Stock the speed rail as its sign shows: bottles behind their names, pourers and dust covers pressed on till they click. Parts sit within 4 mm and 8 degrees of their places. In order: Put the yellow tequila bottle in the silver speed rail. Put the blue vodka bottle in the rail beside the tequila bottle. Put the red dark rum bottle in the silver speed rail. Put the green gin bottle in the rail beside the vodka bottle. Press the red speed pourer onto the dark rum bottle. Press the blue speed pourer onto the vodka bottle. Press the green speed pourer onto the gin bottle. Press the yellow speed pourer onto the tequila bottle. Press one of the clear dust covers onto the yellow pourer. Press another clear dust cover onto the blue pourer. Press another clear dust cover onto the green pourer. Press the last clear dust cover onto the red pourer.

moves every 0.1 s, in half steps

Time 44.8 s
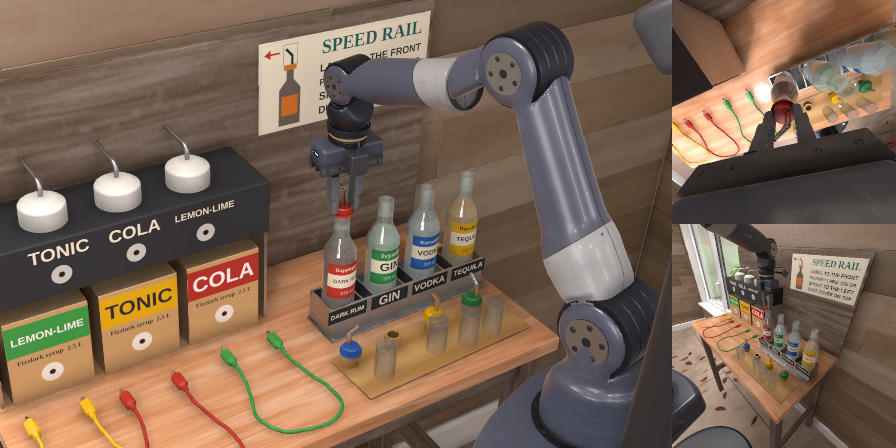C532 R516721616499600501588500547028e570628560

hold
hold
hold
R503518500
R503510500
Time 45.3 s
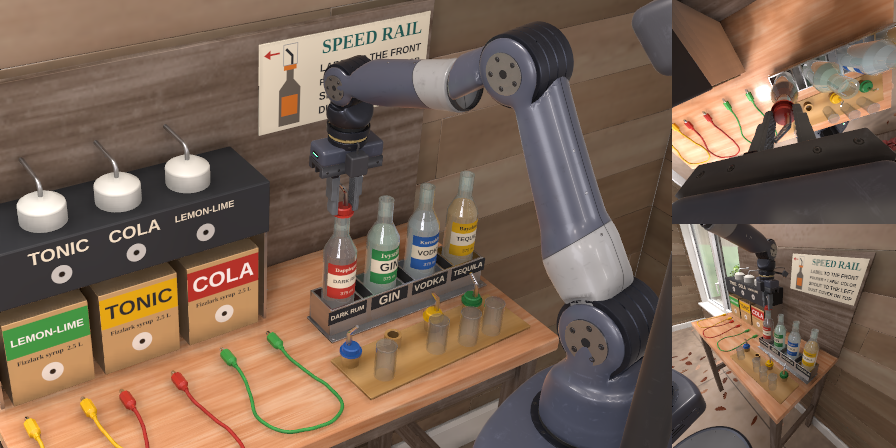C532 R516721616499600501589500546027e570628560

R503500500
R503492500
R503490500
hold
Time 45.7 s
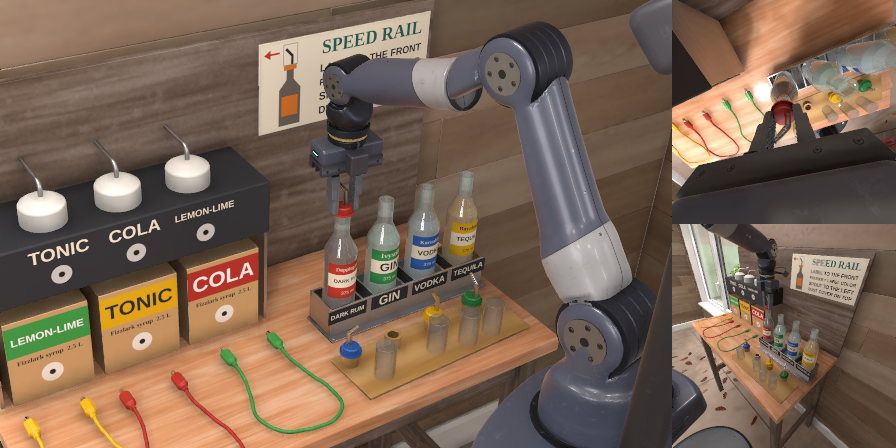C532 R516721616500600500588500547027e570628560

hold
hold
R501496498500500500517
R501498498
R503500500
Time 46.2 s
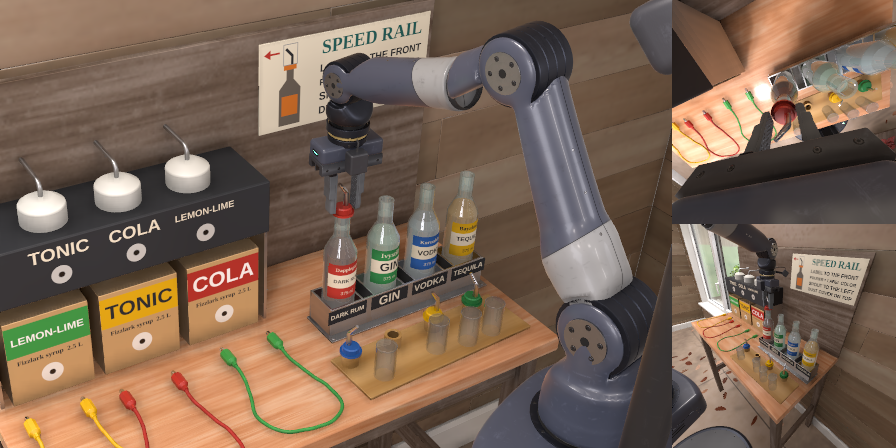C532 R516721616500600500588500547040e570628560

R503502500
hold
hold
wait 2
R501484498
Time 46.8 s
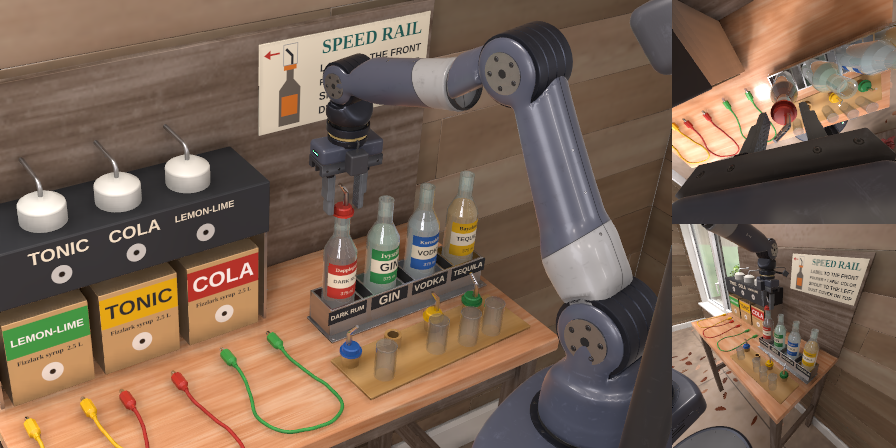C532 R516721616500600500588500547044e570628560

R501464498
R503438500
R504422498
R505434491500498500500
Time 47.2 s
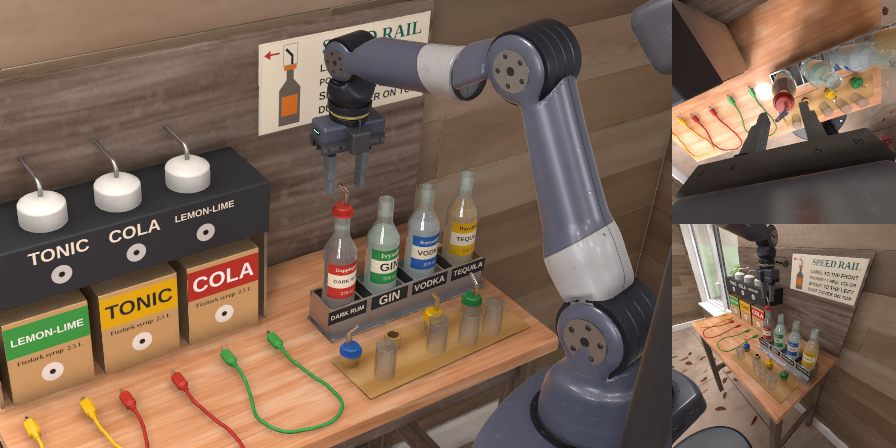C532 R516709616500600500588500547044e573626557

R504460483
R507498464500498500500
R510528442500496500500
R512552424
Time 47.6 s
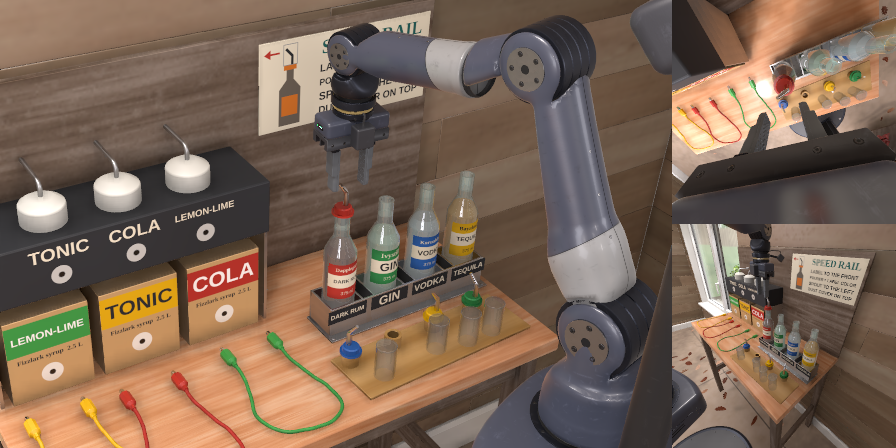C532 R517706610500600500588500548044e576623552

R516566414500496500500
R515582415499496502500
R513592429499496502500
R509604450500496500500
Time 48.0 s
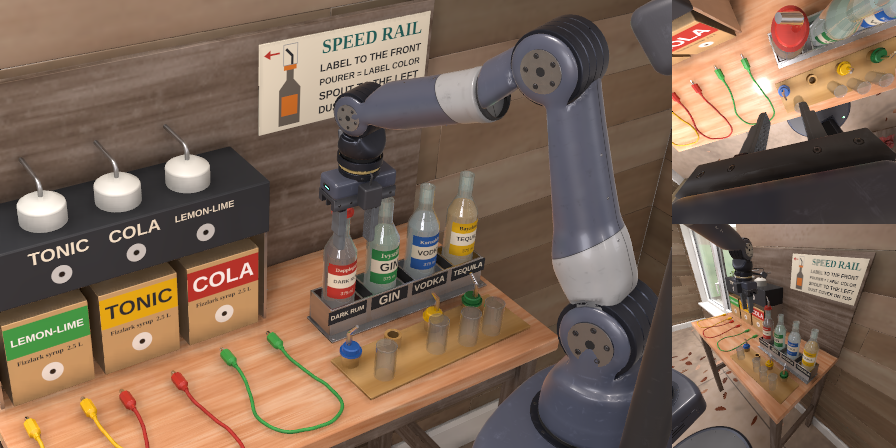C532 R521725591500600500586500551044e577621546

R506612463500496500500
R504612477500494500500
R503600490
R503572497499498502500
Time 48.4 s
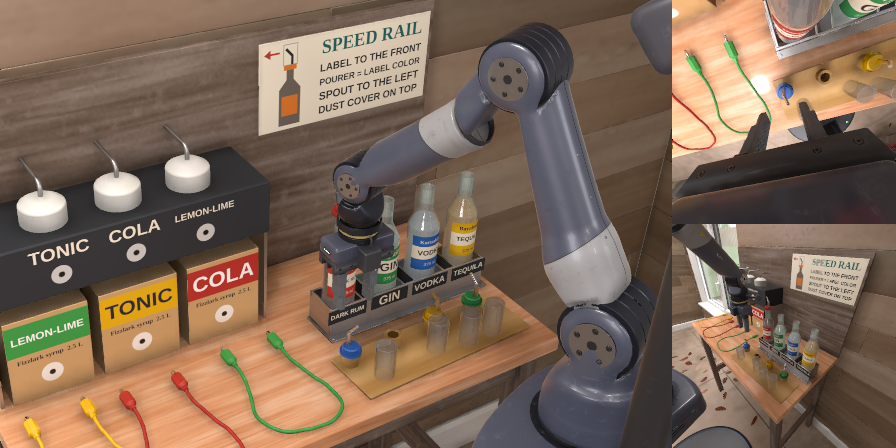C532 R522748585500600500584500554044e567626552

R501542498
R500518500
R500506500
R502500501
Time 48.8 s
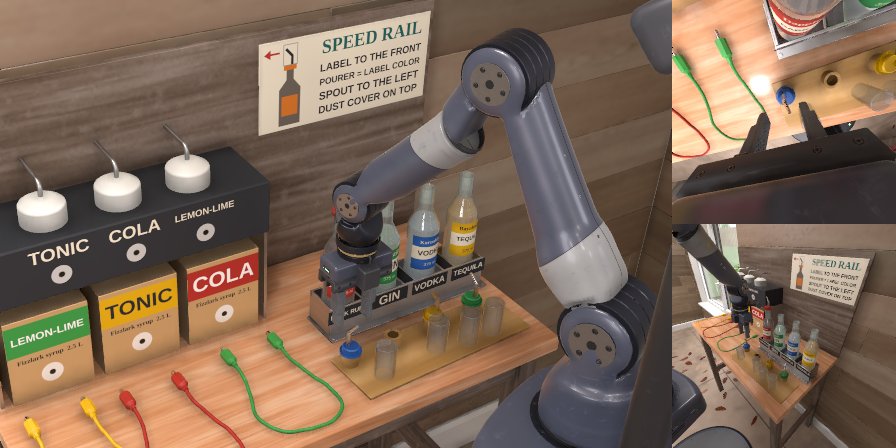C532 R522754585500600500584500554044e564629555

hold
hold
R501500498
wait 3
R504508501
R506522502500500500497
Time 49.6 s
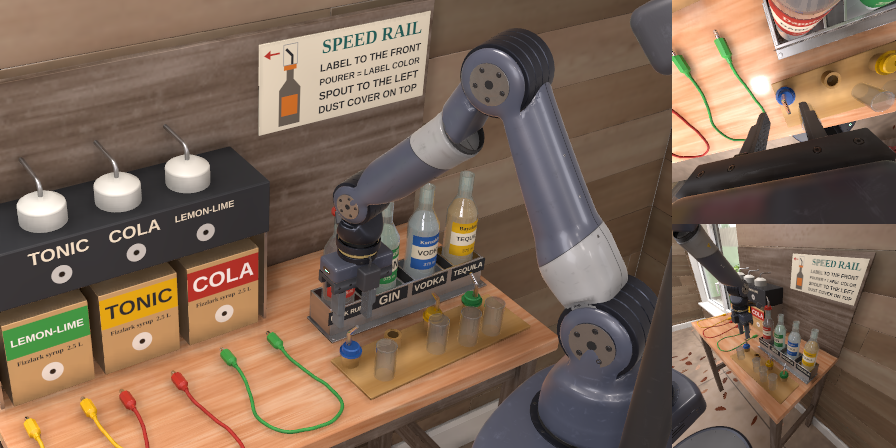C532 R522755585500600500584500554044e564629555

R504538501
R503548500
R502548501
R502546501
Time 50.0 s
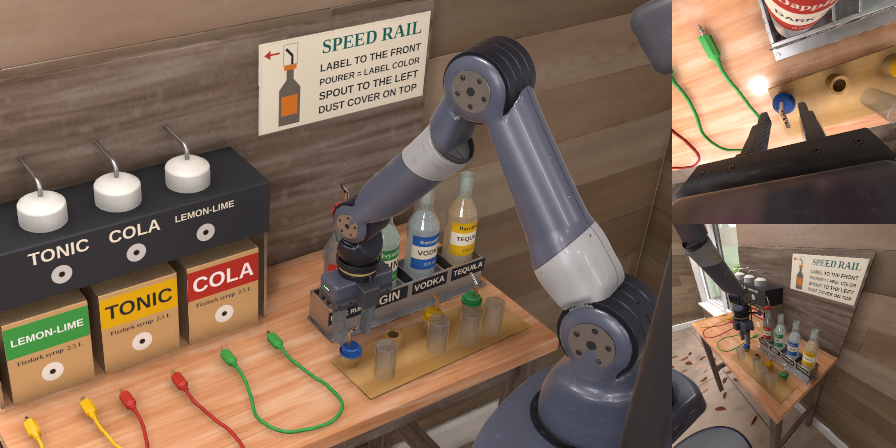C532 R522765585500600500584500554041e558634559

R500534500
R501522498
R501510498
hold
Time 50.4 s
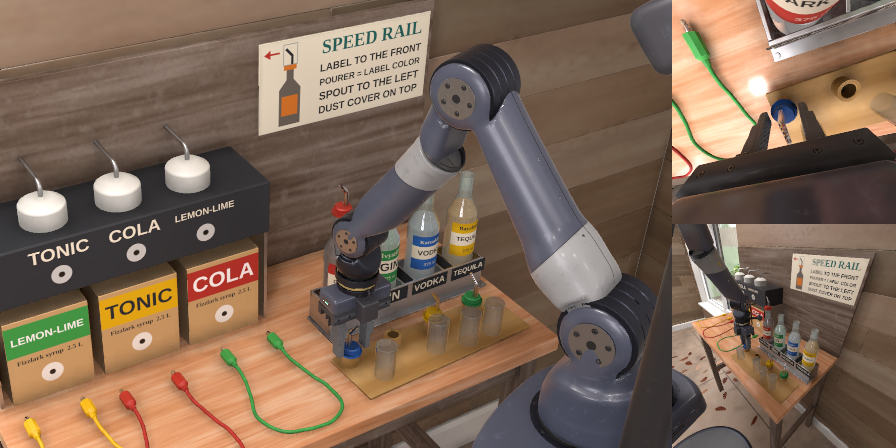C532 R522771585500600500584500554041e555637561

hold
R503498500500500500460
hold
hold
hold
